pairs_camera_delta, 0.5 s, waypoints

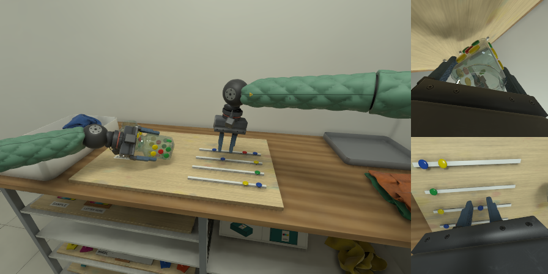R 75 43 696, -12 90 42, -99 -10 -7, 31. L -202 35 738, 89 18 41, 2 -93 37, 100. Camera 1263, 0 -89 -45

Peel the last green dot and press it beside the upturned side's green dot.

R: position x=+111 y=+55 z=-6 rotation rx=+0.6 ry=+12.0 rz=-2.8 | L: position x=+0 y=-1 z=-1 rotation rx=+0.1 ry=+0.1 rz=-0.2 grip=-10
